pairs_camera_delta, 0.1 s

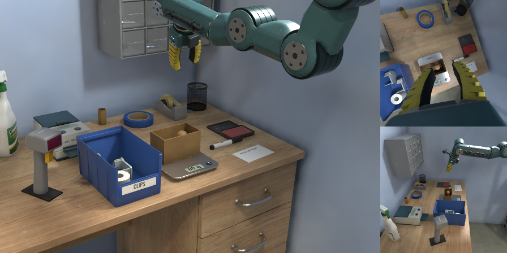R -16 -189 1451, -2 65 76, 84 -40 37, 43. Base. Camera 714, 3 -92 -39

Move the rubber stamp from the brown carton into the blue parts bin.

position x=+0 y=+7 z=+3 grip=-1 | base forward=+0 left=+0 turn_left=+0.0
